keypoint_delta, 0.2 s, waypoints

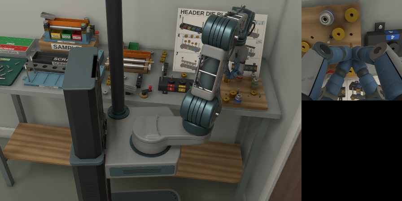R 367 838 1156, 0 100 1, -57 -1 82, 1, tips 0 -10 157, 9 0 158, 0 10 158, -10 0 158. Base. Camera 963, 2 65 76, 100 -3 0

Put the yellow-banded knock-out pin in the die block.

R473473495496500504501500496t500510495i485500491m500483491r515500491 B500500500
